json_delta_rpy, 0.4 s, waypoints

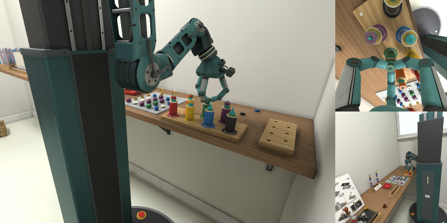R 164 295 76, 0 0 -100, -87 -49 0, 16, tips 0 -17 136, 13 7 136, -14 8 136. Base. Camera 373 -322 278, -49 80 -36, 85 53 3

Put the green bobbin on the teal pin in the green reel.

{"arm": {"position": {"x": -0.1, "y": 0.1, "z": 5.0}, "grip": 0.21, "thumb": {"thumb_x": 0.0, "thumb_y": -8.7, "thumb_z": 0.0}, "index": {"index_x": 9.2, "index_y": 5.2, "index_z": 0.0}, "middle": {"middle_x": -7.6, "middle_y": 4.1, "middle_z": 0.0}}}
